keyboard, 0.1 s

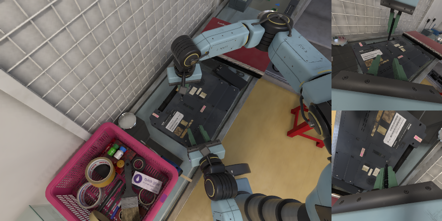R 37 609 376, 0 100 0, -99 0 -13, 9. L 78 629 212, -24 34 91, 97 0 25, 34. Camera 734, -4 90 43, 100 5 0

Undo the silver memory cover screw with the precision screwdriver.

R> e12 x9
